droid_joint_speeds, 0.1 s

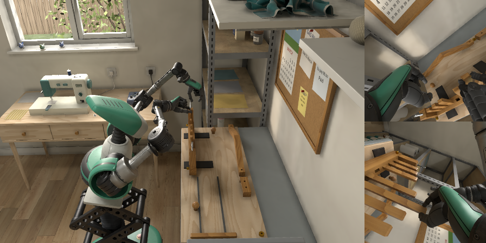R joints 136 -14 -88 89 49 -62 10, 435 310 296, 93 0 -36, 0 100 0, 7, tips 15 30 124, 16 60 126, 6 45 63, -10 43 56, -22 41 51. L joints 116 79 -59 100 88 -99 19, 472 411 308, -1 0 -100, -100 1 1, 16, tips 15 -25 125, 16 -69 125, 6 -43 74, -10 -40 66, -21 -39 60. Torso joints 170. Base. Camera 420 -1266 1185, -2 85 -52, 100 0 -3

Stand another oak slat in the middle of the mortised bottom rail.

[-0.02, -0.01, -0.02, 0.01, -0.04, 0.00, 0.03, 1.00, 0.000, 0.000, 0.000, 0.000, 0.000, 0.000, 0.000, 0.000, 0.000, 0.000, 0.000, 0.000, 0.000, 0.000, 0.000, 0.00, 0.01, 0.00, 0.00, 0.00, 0.00, 0.00, 0.83, 0.000, 0.000, 0.000, 0.000, 0.000, 0.000, 0.000, 0.000, 0.000, 0.000, 0.000, 0.000, 0.000, 0.000, 0.000, 0.000, 0.000, 0.000, 0.00]
